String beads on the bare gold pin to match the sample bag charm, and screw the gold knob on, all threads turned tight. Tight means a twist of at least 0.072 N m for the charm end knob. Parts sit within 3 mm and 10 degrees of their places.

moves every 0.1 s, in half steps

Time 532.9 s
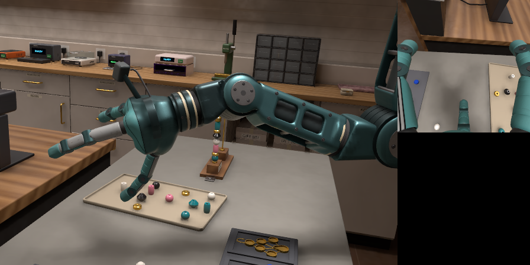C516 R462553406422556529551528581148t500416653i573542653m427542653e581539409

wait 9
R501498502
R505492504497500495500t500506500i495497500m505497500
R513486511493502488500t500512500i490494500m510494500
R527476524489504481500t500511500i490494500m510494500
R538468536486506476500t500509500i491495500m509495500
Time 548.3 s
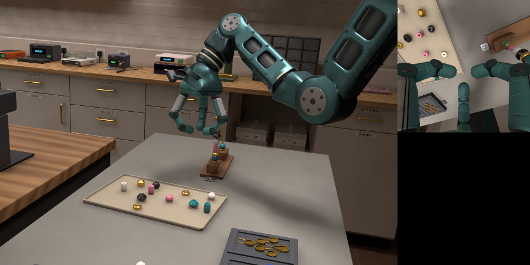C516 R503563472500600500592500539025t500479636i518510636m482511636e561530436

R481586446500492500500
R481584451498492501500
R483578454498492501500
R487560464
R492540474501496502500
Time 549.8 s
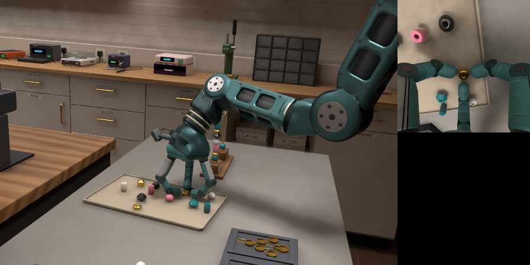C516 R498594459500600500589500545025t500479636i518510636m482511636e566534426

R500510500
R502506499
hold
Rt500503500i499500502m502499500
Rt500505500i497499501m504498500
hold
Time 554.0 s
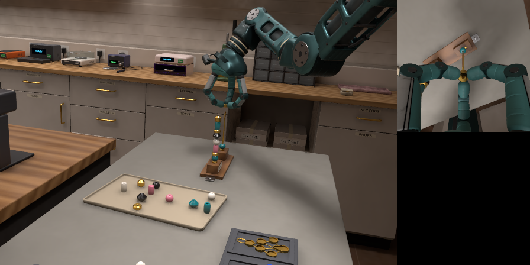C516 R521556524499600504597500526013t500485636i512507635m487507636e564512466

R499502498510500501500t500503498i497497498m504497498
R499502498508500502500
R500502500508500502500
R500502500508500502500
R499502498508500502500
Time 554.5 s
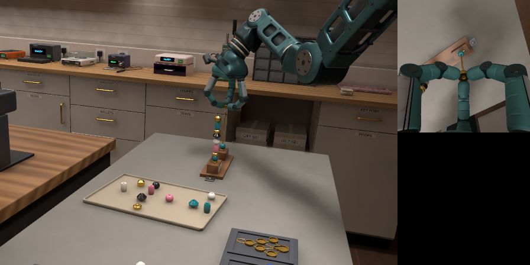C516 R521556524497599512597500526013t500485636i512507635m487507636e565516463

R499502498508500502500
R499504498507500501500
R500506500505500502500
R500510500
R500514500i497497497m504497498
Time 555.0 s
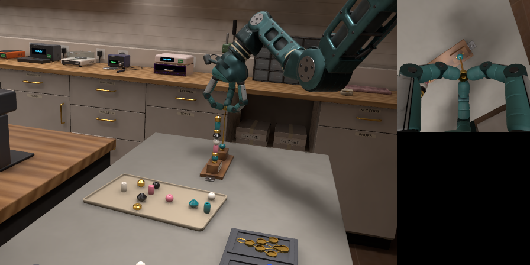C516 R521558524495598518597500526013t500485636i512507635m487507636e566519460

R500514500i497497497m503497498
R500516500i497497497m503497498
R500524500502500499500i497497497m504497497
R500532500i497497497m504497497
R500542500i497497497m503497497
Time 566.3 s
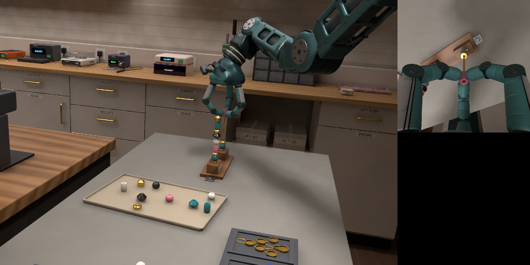C516 R521563524500600500597500526010t500487636i511507635m488507636e563511468

R499554498
R499556498
R500552500
R500538500
R500524500t500502499i497497499m503497499
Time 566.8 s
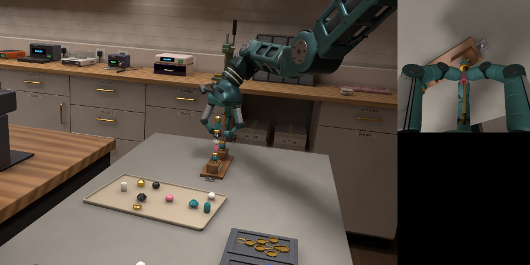C516 R521577524501600500597499526010t500487636i511507635m488507636e563511468

R500512500t500501500i499499500m501499500
Rt500499500i501500500m499500500
Ri501501499
Rt500498499i502501499m498501499
Rt500497499i502501499m498501499
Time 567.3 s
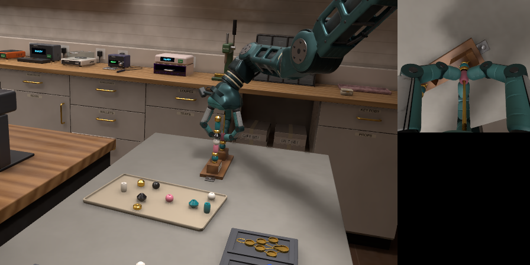C516 R521578524500600500597500526013t500486636i513507636m487508636e563511468

Rt500494500i505503500m495503500
Rt500494501
Ri504502501
hold
hold
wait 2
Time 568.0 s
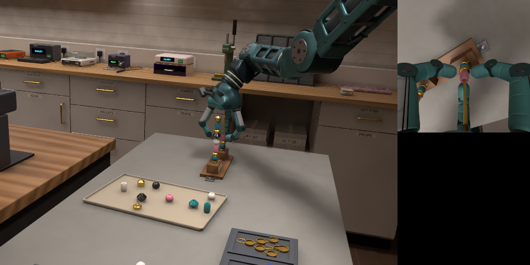C516 R521578524500600500597500526025t500479636i518510636m482510636e563511468

R500478500
R500452500
R500428500
R501412497
R499404489498502501500
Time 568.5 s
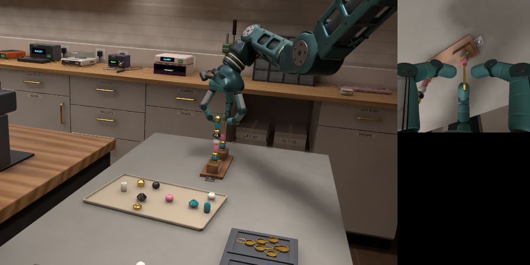C516 R521564524500600500597500526025t500479636i518510636m482510636e563511467

R498412476498504501500
R494446444500510500500
R489482412499516498500
R487500395499518498500
R486500393500518500500
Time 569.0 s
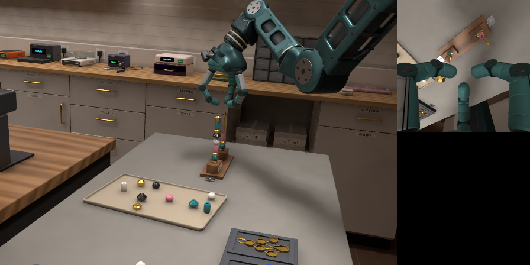C516 R519552507500600500599500516025t500479636i518511636m482510636e563521455

R487500395500518500500
R488502397497518499500
R487512399497520499500
R488522401500520500500
R489544412500522500500
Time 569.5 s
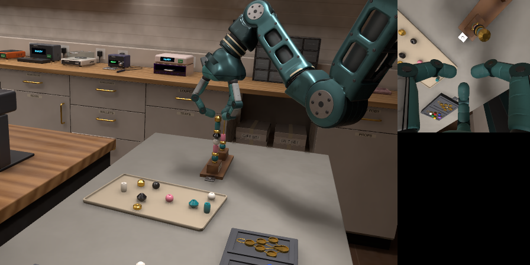C516 R515554479500600500600500497025t500479636i518511636m482510636e567533434

R489564424498524501500
R491578436498524501500
R493584442500522500500
R496584447500522500500
R495580450500520500500
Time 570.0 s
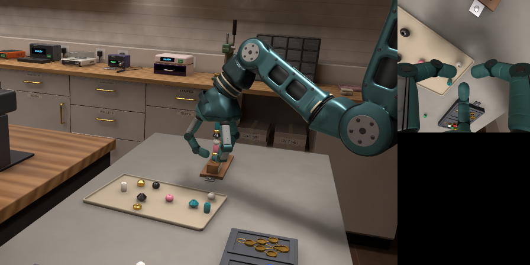C516 R513574461500600500597500476025t500479636i518511636m482510636e578538417

R495562462501516502500
R497540474501512502500
R499520487
hold
hold
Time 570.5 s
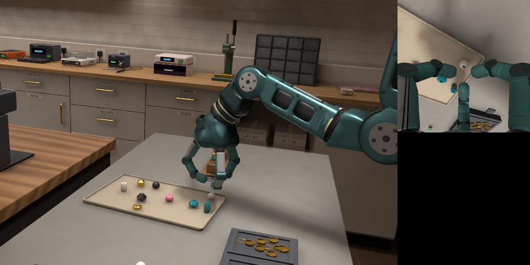C516 R512584454500600500594500467025t500479636i518511636m482510636e583539412

hold
R500514500
R500528500
R500534500
R500534500
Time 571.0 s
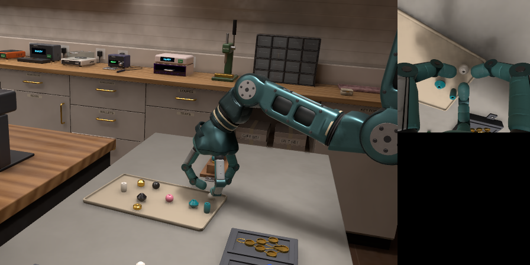C516 R512589455500600500594500467025t500479636i518511636m482510636e583539412

R500528500
R500522500
hold
hold
hold
Rt500506500i497498501m504498500
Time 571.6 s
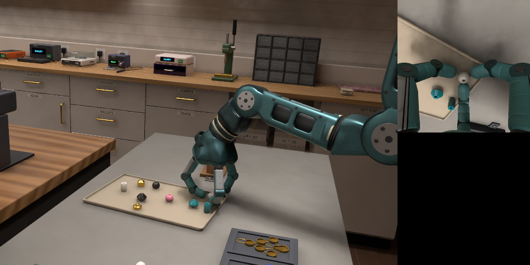C516 R512594455500600500594500467025t500479636i518510635m482510636e584539412

hold
Ri497498501m504498500
R500502500t500504500i496498501m504498500
Rt500504500m504498500
Rt500499500i499500500m501500500
Rt500501498i497498497m503498497
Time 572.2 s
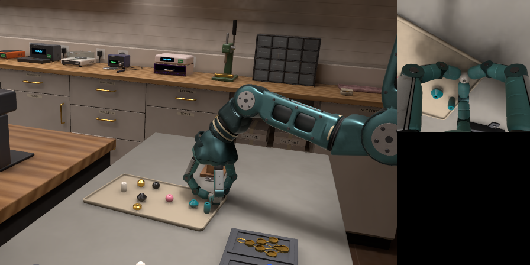C516 R512594455500600500594500467014t500486637i514508637m486508637e584539412

Rt500502497i495497496m505497496
Ri496498497
Rt500501499i498499499m503498498
hold
hold
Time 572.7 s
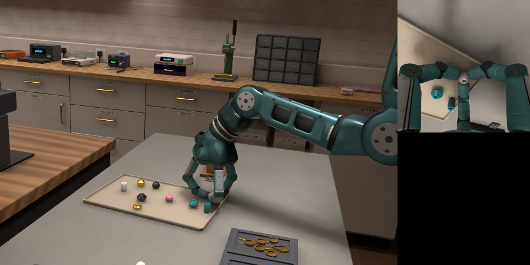C516 R512594455500600500594500467014t500485636i513508635m487508636e584539412

R500482500m502498498
R501462502
R500446509
R502438520
R504426536
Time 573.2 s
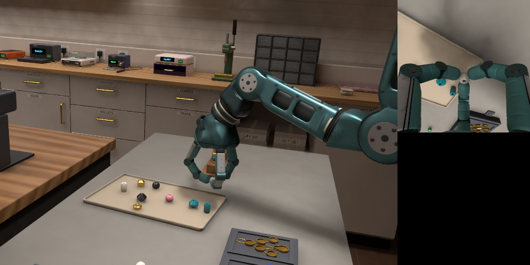C516 R513583457500600500594501467014t500485636i514508636m486508636e582539413

R506418552
R506414559
R507412561t500502499i497498498m503498498
R507410561t500501500i498498499m502498499
R508412562
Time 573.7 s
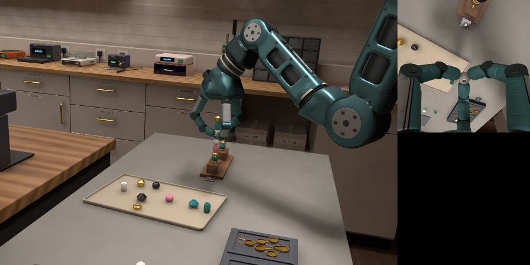C516 R515560472499600500594501467014t500485636i514508636m486508636e571536425

R510424570t500501499
R510440584i498498498m502498498
R512472594i498498498m502498498
R512502603i498498498m502498498
R513520605m503498498
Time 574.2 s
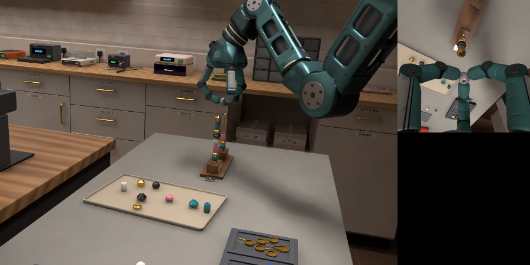C516 R518548495500600500594500467014t500485636i513508635m486508636e564528444

R512524603t500502499i497498498m503497498
R512526599i497497498m504497498
R511526593i497497498m504497498
R509520573i497497498
R505514550i497497498
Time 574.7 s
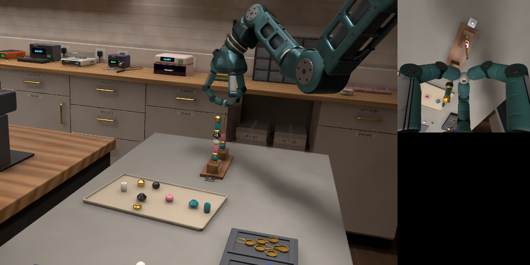C516 R521554520500600499594500467014t500485636i513508635m487508636e564519459

R502508524i497498498m503497498
R501502506t500501500i498498499m502498499
Ri498498499
Rm502498498
R499502498i498498498m502498498
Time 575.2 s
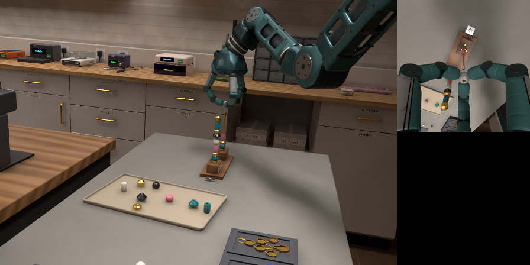C516 R521555524500600500594500467014t500485636i514508636m487508636e564518461

R497510499i498498498m502498498
R498516501t500501499i498498498m502498498
R500518500i498498499m502498498
R500516500i498498499m502498498
R501516497i498498499m502498498
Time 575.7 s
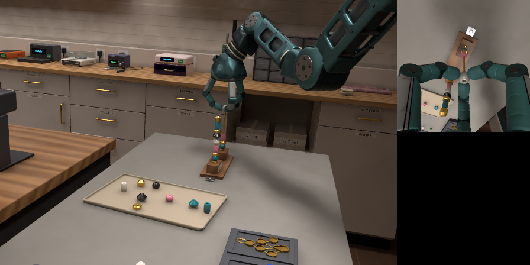C516 R521559524500600500594500467014t500485636i514508636m486508636e564518460

R499520498i498498498m502498498
R500530500i498498498m502498498
R500542500i498498499m502498499
R500550500i499498499m502498499
R500550500i499498499m502498499
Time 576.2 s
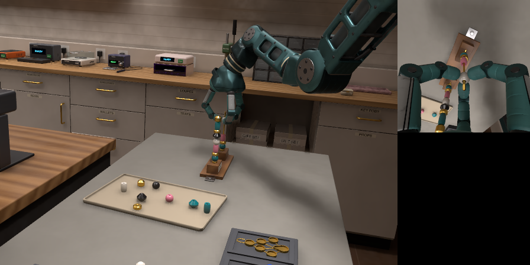C516 R521568524500600500594500467014t500485636i514508636m486508636e565520458

R500540500i498498499m502497499
R500528500i499498499m501498499
R500514500i500499500m501499500
Rt500499500i501500500m499500500
Rt500498500i501501500m499501500
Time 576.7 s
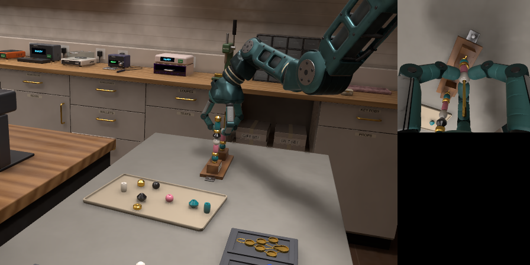C516 R521575524500600500594500467015t500485636i514508636m486508636e565520458

Rt500497500i502501500m498501500
Rt500497500i502501500m498501500
Rt500495500i504502500m496502500
Rt500495500i504502500m496502500
hold
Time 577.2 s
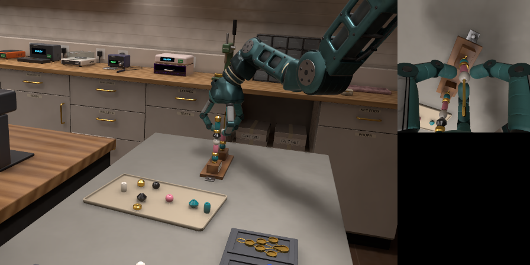C516 R521575524500600500594500467025t500479636i518510636m482510636e565520458

hold
hold
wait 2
R499480498
R499456498
R500430500
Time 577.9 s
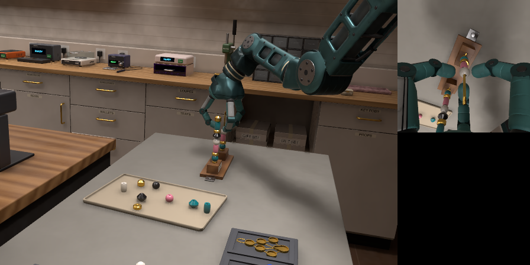C516 R521570524500600500594500467028t500477636i519511636m481511636e565520458

R499414498
R490416483
R477434463499496498500
R463462438499494498500
R450488420500492500500
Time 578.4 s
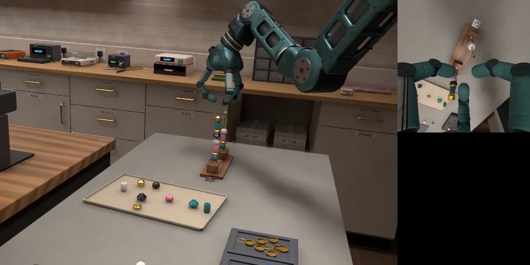C516 R516552516500600500595500469028t500477636i519511636m481511636e562520457

R446500413500492500500
R446502413497492499500
R449510414497492499500
R450522416500490500500
R449534418500488500500
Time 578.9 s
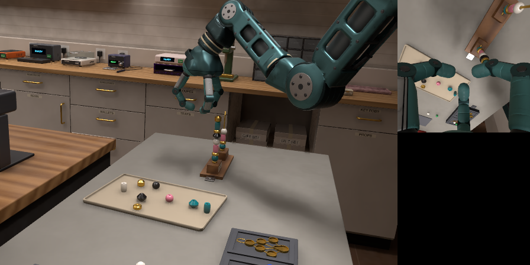C516 R502554493500600500597500477028t500477636i519511636m481511636e558526443

R451542422498488501500
R454550423498488501500
R456554426500488500500
R457554428500488500500
R456552426499488503500
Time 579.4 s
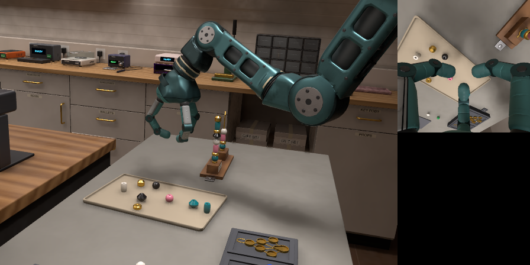C516 R490567472501600500599499489028t500477636i519511636m481511636e557530432

R454552427499488503500
R456554426500488500500
R455550429500488500500
R461546435500490500500
R470534450501492502500
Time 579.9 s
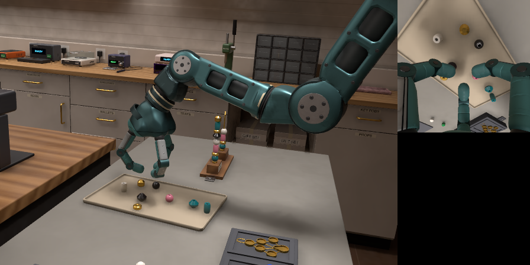C516 R478581452501600500600499499028t500477636i519511636m481511636e554531424

R479524466499494503500
R490512483
R497502495
hold
hold
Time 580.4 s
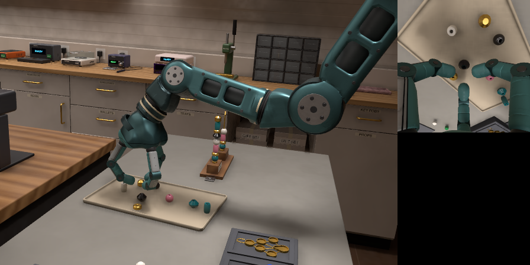C516 R475584448500600500600500502028t500477636i519511636m481511636e554531423

R500514500
R500528500
R500534500
R501532502
R501528502
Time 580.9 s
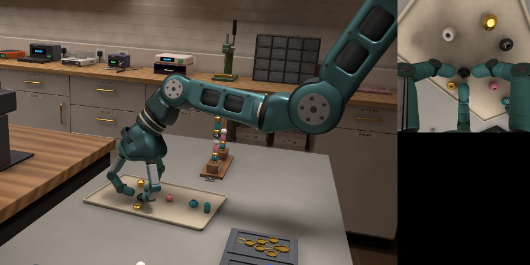C516 R475592448500600500600500502028t500477636i519511636m481511636e554531423

R500522500
hold
hold
R500500500
Rt500505500i496498500m504498500
hold
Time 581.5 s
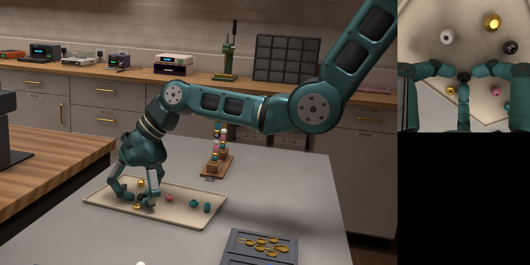C516 R475594448500600500600500502027t500478636i519511636m481511636e553531423

Rt500505500m504498500
Rt500504500i496498500m504498500
Ri496498500m504498500
Rt500499500i499500500m501500500
Rt500500499i497499498m503498498
Rt500502497i495497496m505497496
